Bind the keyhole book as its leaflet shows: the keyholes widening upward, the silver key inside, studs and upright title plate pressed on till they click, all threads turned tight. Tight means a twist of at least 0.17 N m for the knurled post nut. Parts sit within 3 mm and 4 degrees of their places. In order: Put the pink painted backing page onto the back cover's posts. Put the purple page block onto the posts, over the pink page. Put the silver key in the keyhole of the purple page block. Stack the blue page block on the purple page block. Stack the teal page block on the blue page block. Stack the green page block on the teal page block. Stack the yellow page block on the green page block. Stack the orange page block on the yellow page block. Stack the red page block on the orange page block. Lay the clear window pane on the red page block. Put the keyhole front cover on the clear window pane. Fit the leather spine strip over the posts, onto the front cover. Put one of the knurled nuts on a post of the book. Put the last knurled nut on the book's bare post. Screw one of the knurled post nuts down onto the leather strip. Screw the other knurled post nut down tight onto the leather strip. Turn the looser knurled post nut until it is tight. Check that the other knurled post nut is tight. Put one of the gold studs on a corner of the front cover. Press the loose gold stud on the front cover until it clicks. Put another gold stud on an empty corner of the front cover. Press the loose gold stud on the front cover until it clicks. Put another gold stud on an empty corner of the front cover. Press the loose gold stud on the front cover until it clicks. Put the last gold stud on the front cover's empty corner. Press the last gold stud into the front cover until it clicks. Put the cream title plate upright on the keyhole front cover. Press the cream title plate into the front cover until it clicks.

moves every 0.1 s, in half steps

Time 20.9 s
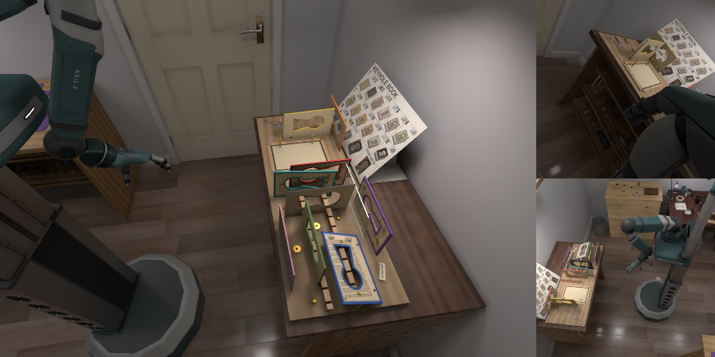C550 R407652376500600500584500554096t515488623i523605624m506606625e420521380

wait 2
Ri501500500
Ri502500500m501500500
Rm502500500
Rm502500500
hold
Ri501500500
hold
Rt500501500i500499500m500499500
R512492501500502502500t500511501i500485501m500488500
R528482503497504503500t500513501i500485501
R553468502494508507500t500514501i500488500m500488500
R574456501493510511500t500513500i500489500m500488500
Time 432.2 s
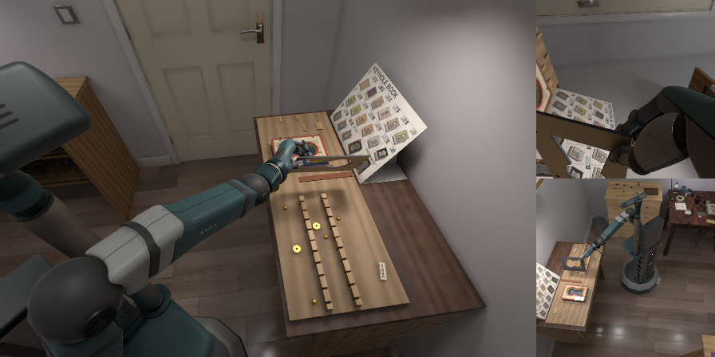C550 R527638381574558533501449586000t515539624i524552626m506554625e440587272

R520518529536504504500
R520518529536502504500
R520518529536502504500
R520518529536500504500
R520520529536498502500
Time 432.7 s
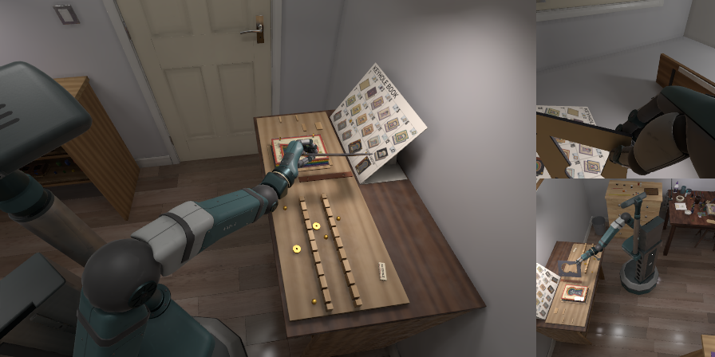C550 R532643390572548550506424565000t515539624i524552626m506554625e448594281

R518520529536498502500
R519520531536496504500
R519520531536494504500
R519520531536494502500
R518520529536492502500
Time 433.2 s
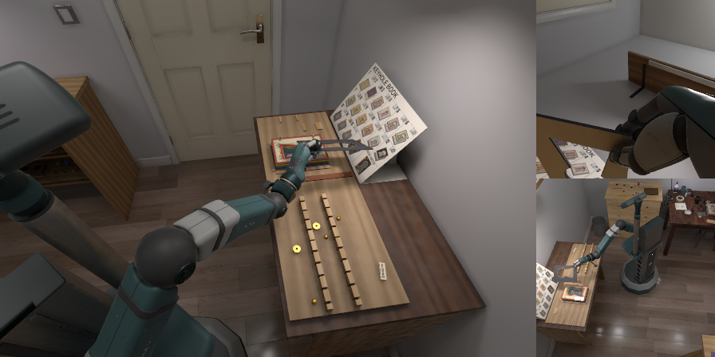C550 R537648399568532566507408537000t515539624i524552626m506554625e457605293

R518520529534492502500t504520492m499491495
R516520526531492501500
R513514522524494502500
R509510514516494502500
R503504505510498500500
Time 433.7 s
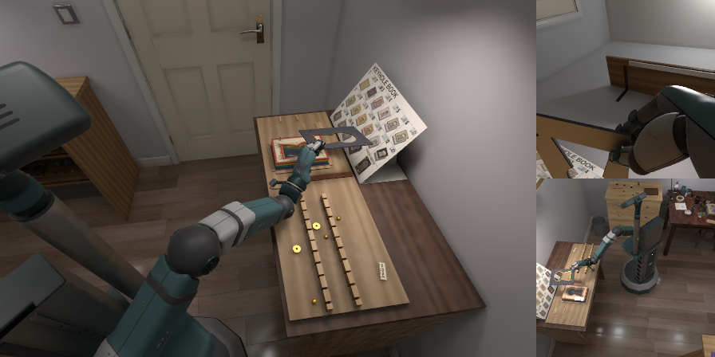C550 R541652405563518575508402517000t515539624i524552626m505553625e464619301

hold
R500498500
hold
hold
B491500500
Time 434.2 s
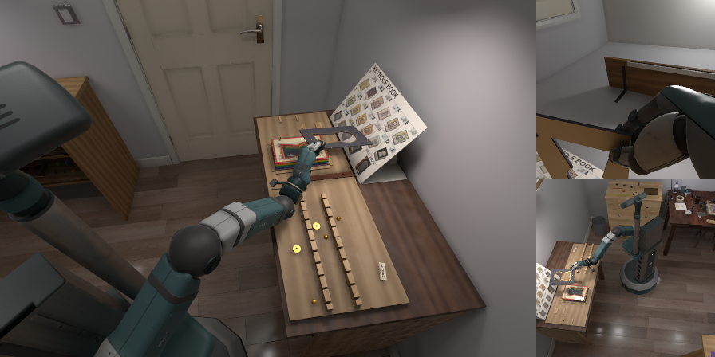C550 R541651405563517576508402516000t515539624i524552626m505553625e464620302

B476500500
B461500500
B451500501
B447500500
B449500500
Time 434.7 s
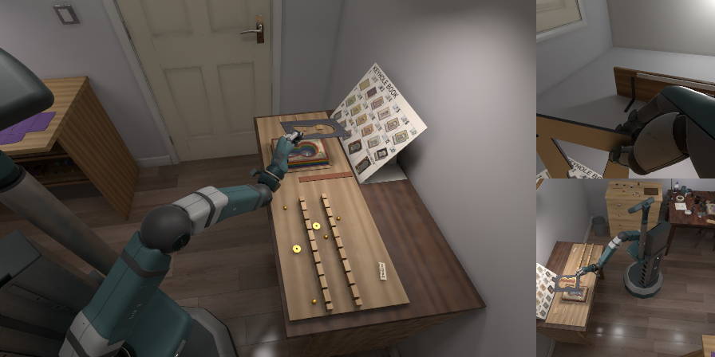C550 R522651419563517576508402516000t515539624i524552626m505553625e447620313

B459500500
B472500500
hold
hold
hold
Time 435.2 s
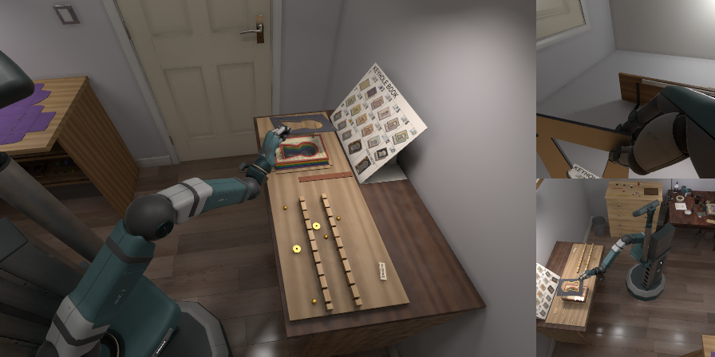C550 R514651424563517576508402516000t515539624i524552626m505553625e437620320

hold
R498502500
R503516497500500502500
R502534499501498504500
R500548498501498504500
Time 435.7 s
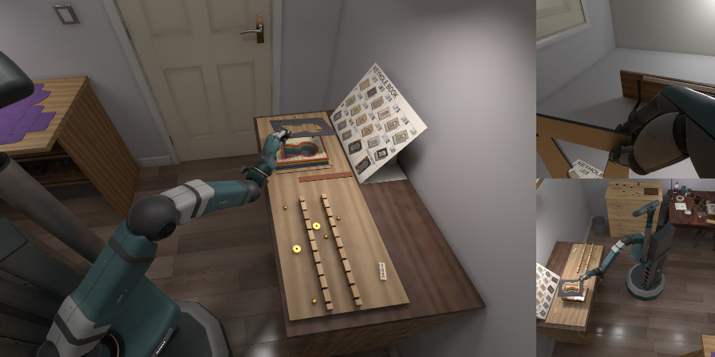C550 R514657424562519576510402516000t515539624i524552626m505553625e438621321

R503552497501498504500
R503546497501498504500
R500536498501498504500
R500522498500500502500
hold
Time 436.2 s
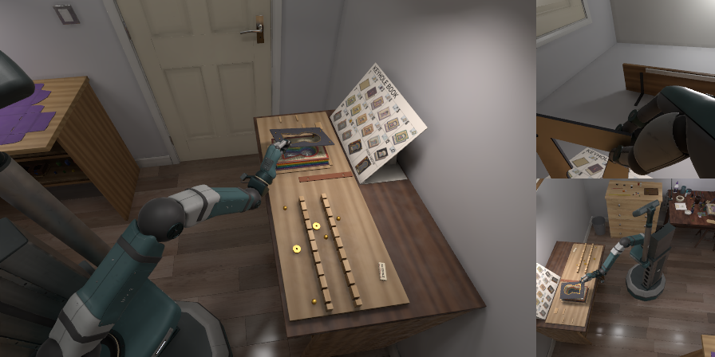C550 R515666423561521577513402516000t515539624i524552626m505553625e440626323

hold
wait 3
R498498500
hold
Ri497489495m500492496
hold
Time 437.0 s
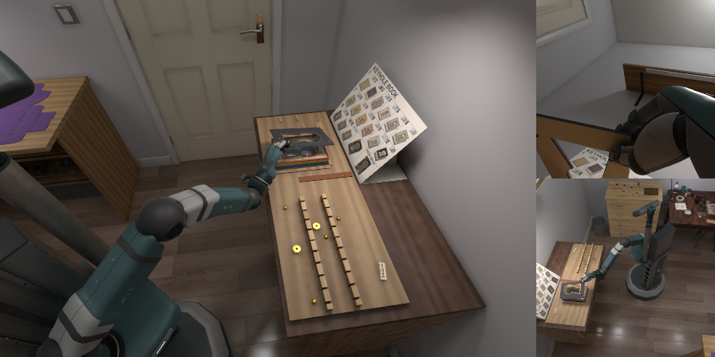C550 R515666423561521577513402516000t515539624i524552626m505553625e440626323

hold
R500512500
R500524502
R500534502
R500534500
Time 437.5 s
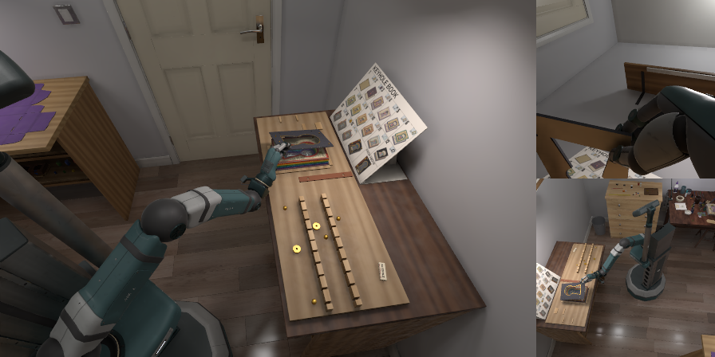C550 R515670423561521577513402516000t515539624i524552625m506554625e441629324

R500532500
R500526500
R498516500
hold
R500500500
R500500500500500502500
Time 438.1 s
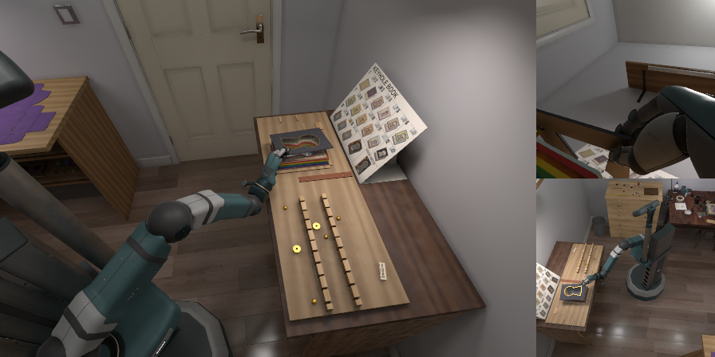C550 R515676424561520577512402516000t515539624i524552625m506553625e442633326

hold
hold
R504500499
R506500499
R506502499
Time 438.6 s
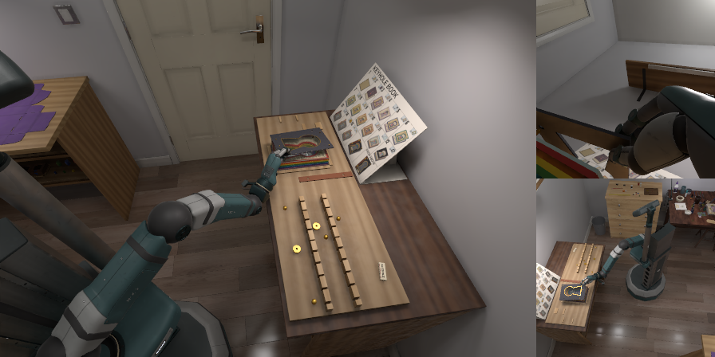C550 R515676424561521577513402516000t515539624i524552625m506553625e442633326

R502506499
R500510500
R500514500
R500516500
R500514498
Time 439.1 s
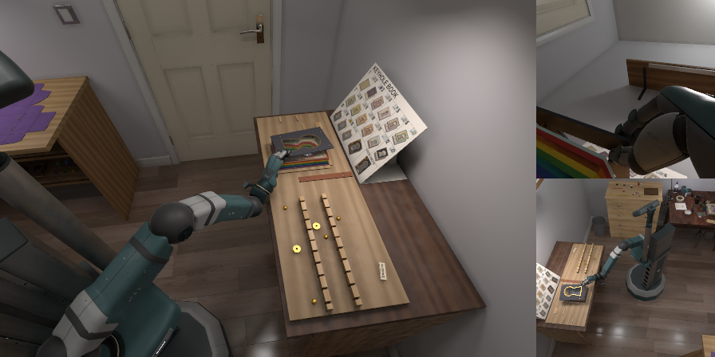C550 R516679424561521577513402516000t515539624i524552625m506553625e443636326

R494508499
R490504498
R488500497
R488498497
R490498500500500500500
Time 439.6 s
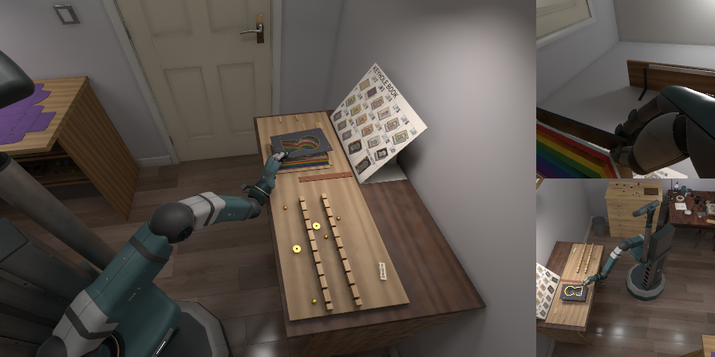C550 R514680423560521577513402516000t515539624i524552625m506553624e442635326

R492500500
R492500498
R492498498500498502500i497490496m500493497
R496498499
R502500500500500500500
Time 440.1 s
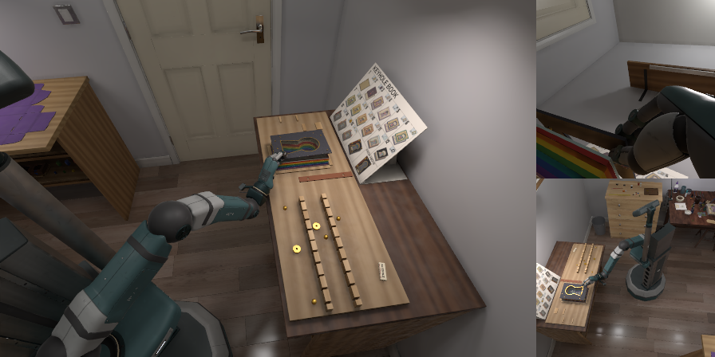C550 R512680423560521577513402516000t515539624i523552626m506553624e442634326

hold
hold
hold
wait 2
R500500502t502521492m500494498
R499500504
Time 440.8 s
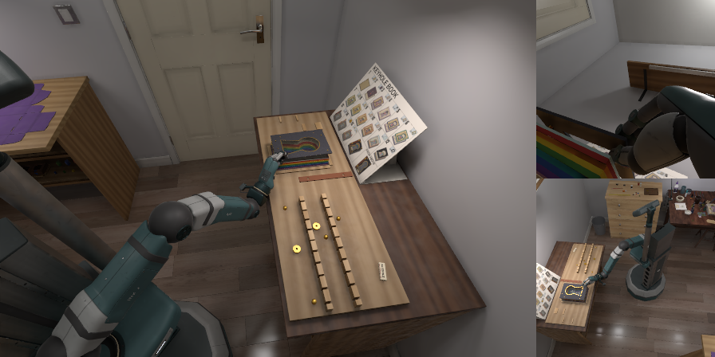C550 R513680423560521577513402516000t515539624i523552626m506553624e442635326

hold
hold
R496500499
R494500499
R494498501
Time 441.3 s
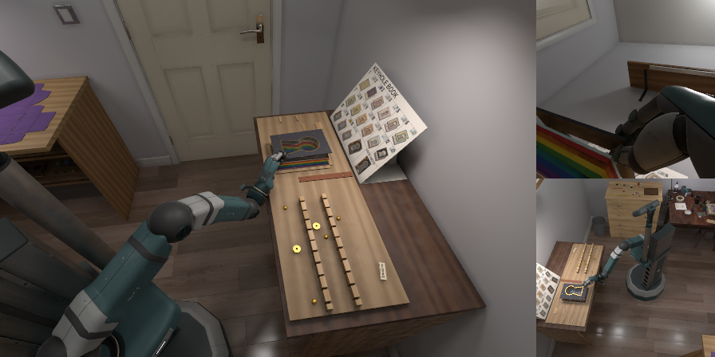C550 R512680423560521577513402516000t515539625i523552626m507553625e442635326

R492498500
R492500500
R492500500500498500500
R496500499
R500498500500500500500
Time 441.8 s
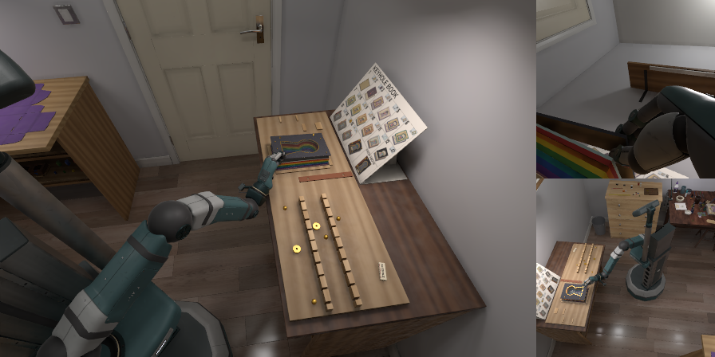C550 R511680423560521577513402516000t515539625i523552626m507553625e441634327

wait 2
Rt502516494i499492497m499495498
Rt501505498i500497499m500498499
Rt500499500i500501500m500501500
Rt500497500i500503500m500503500
Rt500496500i499506500m500506500
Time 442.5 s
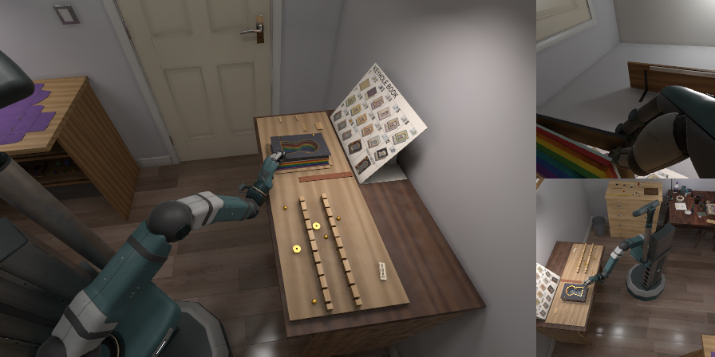C550 R511680423560521577513402516003t515536625i524554626m507555625e441634327

Rt500492499i499511500m500510500
Rt500491500i500508500m500507501
Rt501491500
Rt501492500m500501500
hold
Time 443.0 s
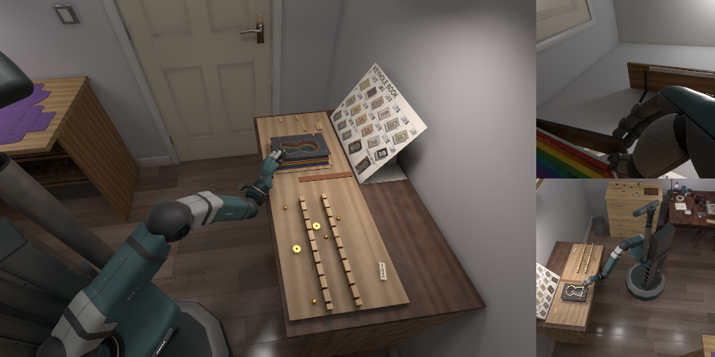C550 R511680423560520577513402516016t515532623i524563626m507563626e441634326

R500506500498500501500t501492501
R501506502493500504500t501491502
R505504503487500509500
R507502506482500516500t501490502
R508500508477500519500t502490502
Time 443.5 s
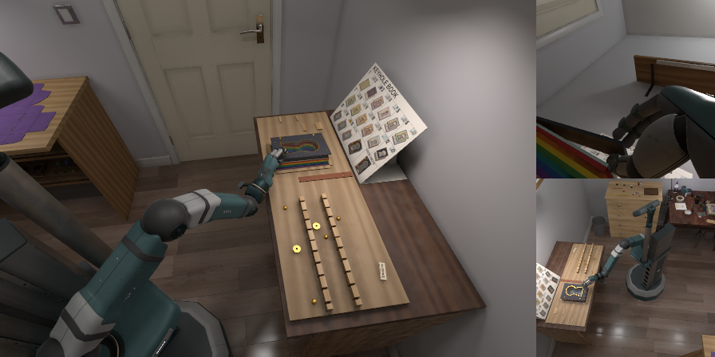C550 R512679423558531575519405524018t515531623i524563626m507564625e440629325

R508500508475500521500
R508498508475500519500t502492502
R502500500480500516500
R494500490487500509500
R486500480493500504500t500494502
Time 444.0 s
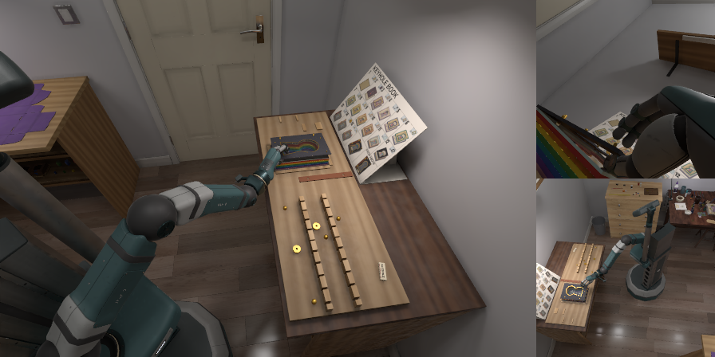C550 R512679424552552568532414541021t517528624i524563626m507564625e437620321

R482498473
R478500472t499495501
R479500475t499497500
R487498485t499500500
Rt499505499
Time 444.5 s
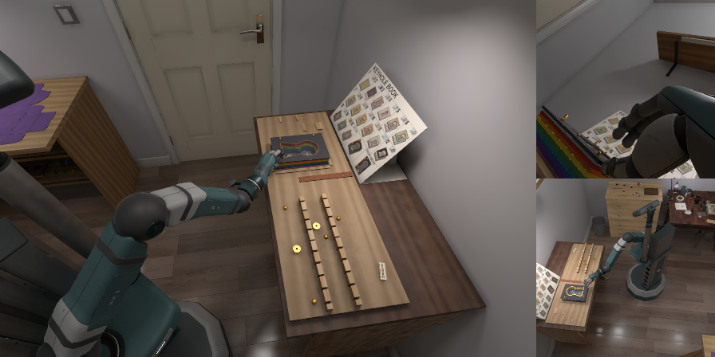C550 R507679418552553567532415542025t516524626i524563626m507564625e435615318

Rt499506499
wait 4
R500498498
hold
hold
hold
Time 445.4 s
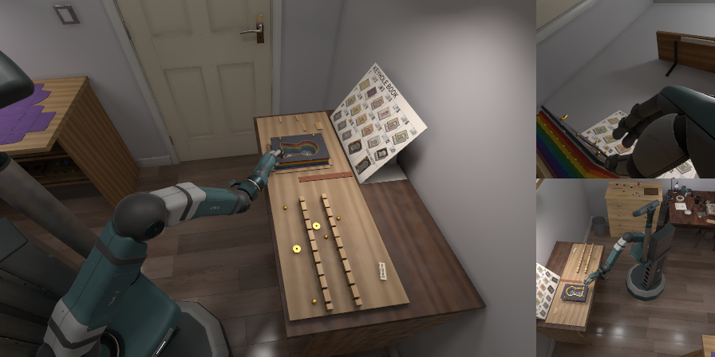C550 R508679417552553567532415542019t515529625i524563626m507564625e435614318

R502486500
R502470500
R502464500
R500470502
R501482502
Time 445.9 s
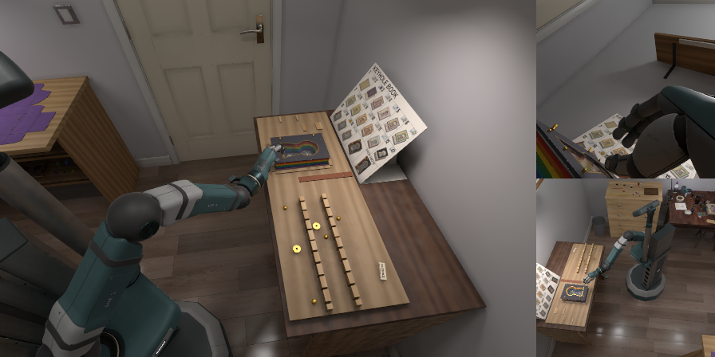C550 R508672418552553567532415542019t515530625i524563626m507564625e433611316

R500494500
hold
hold
Rt501501500i500501500
Rt515507499i502513501m500505502
Rt539523491i503540498m500529505
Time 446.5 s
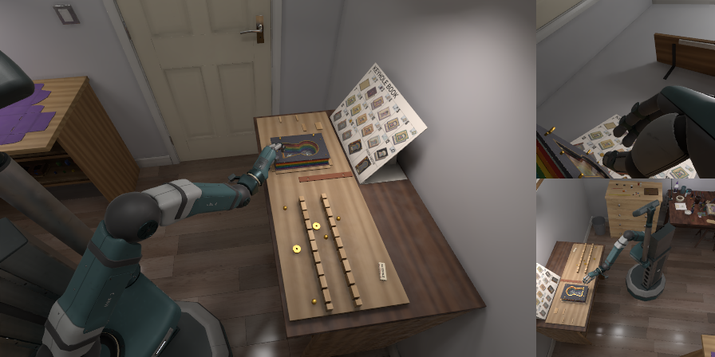C550 R508672418552553567532415542021t525533625i525572627m507567627e433611315

Rt548541476i503558487m500559498
Rt533552462i501561472m498569484
Rt502554457m498555474
Rt488536470m498529480
Rt490515488i499503497m499508494
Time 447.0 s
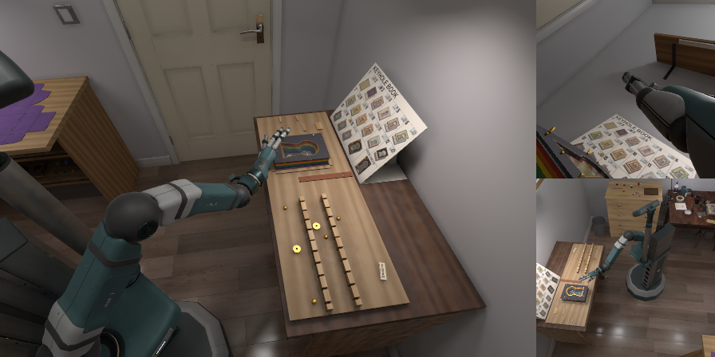C550 R508672418552553567532415542028t560602574i527641600m505649606e433611315

Rt496500501i497493507m499491507
Rt498486510i491463525m499459519
Rt490472514i491431527m500414503
Rt479460509i495421514m502412465
Rt469456498i499449502m502444450
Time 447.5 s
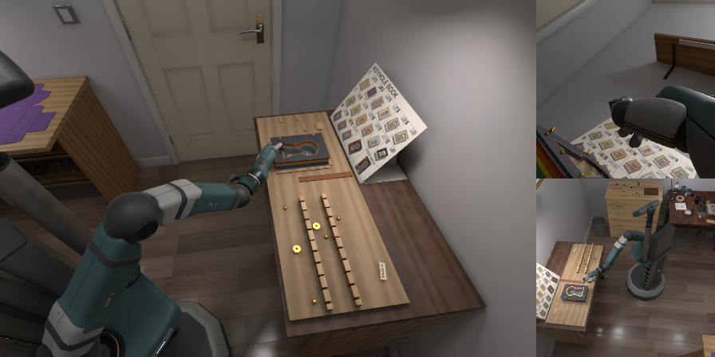C550 R508672418552553567532415542000t542570588i516564628m505551598e433611315

Rt477469494m502483464
Rt486485494i500494498
Rt493495496i500496499
R503498497t497498498i500496499
R518498486497504503500t498498499i500497499
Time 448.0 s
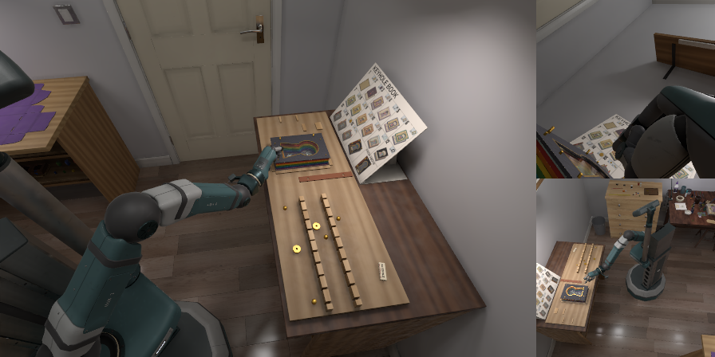C550 R508672417552553566533415542000t522545581i517550625m506544575e433611315

R534498469495506505500
R555496451492510508500
R569496436489514510500
R575496427487516511500
R576496421487516513500
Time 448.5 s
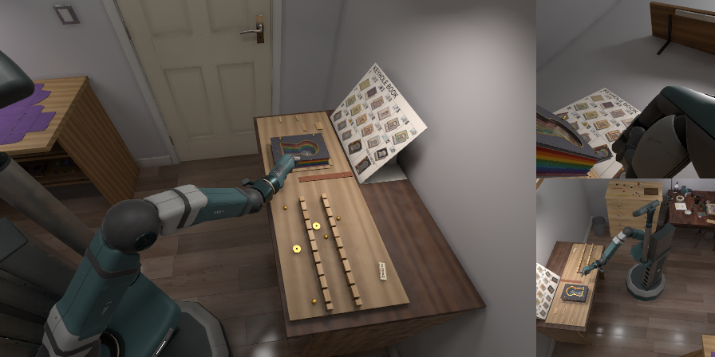C550 R525672402554563555545423545000t521544581i517548624m506544575e436608309

R575496417487518513500
R576496413487518513500
R572496412489518514500
R568498411489518514500
R565496409488518516500
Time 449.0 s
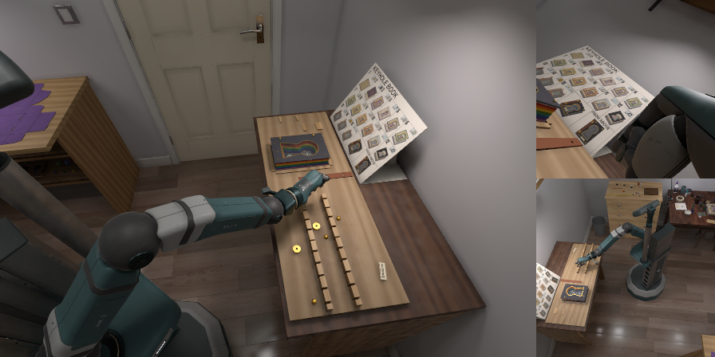C550 R543672379553576539561435545000t521544581i517548625m506544575e440604300

R564496404488518516500
R560496403489518514500
R558498403490516514500
R555496400490518516500
R551496399492518517500
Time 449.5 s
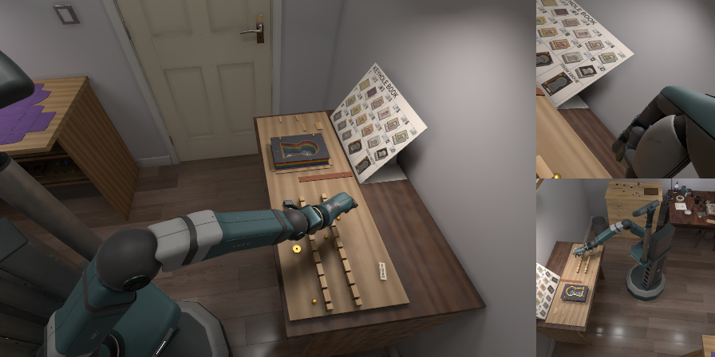C550 R558671354546586524576449539000t521544581i517548625m506544575e443602291

R549496397492518517500
R546498394492518517500
R542498393492516517500
R540496392492516517500
R536498391494518517500
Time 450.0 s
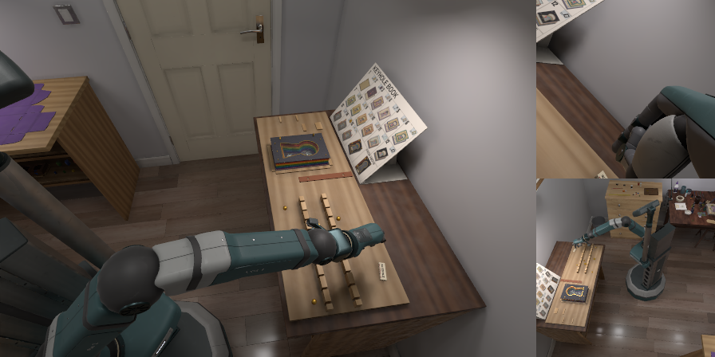C550 R569671326534593511589464529000t521544581i517548625m506544575e447603283

R532498390493518519500
R528498390493518519500
R524498389496518518500
R521498388496518518500
R519498387496516518500
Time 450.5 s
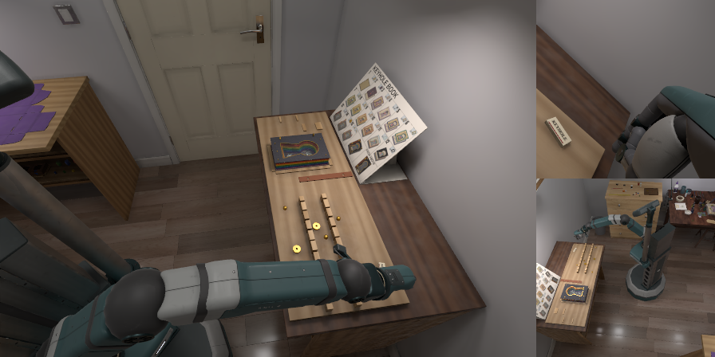C550 R575670297519598503597481515000t521544581i517548625m506544575e452605274

R515500384496518518500
R511498385498518518500
R508498389498516518500
R504500396498516518500
R501500416499512514500
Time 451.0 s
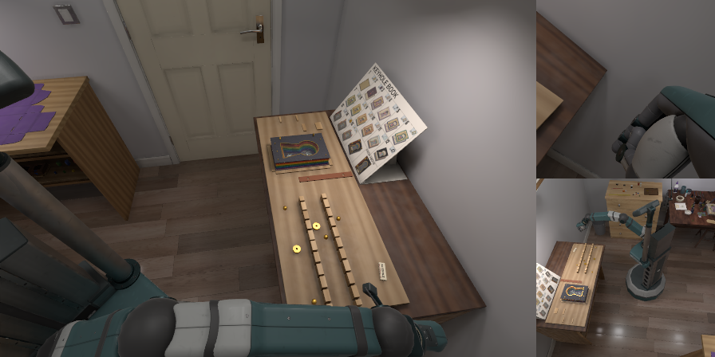C550 R577671269503600500600497501000t521544581i517548625m506544575e458610265

R500498440500508508500
R500500467499504504500
R499500487500502502500
hold
hold
hold
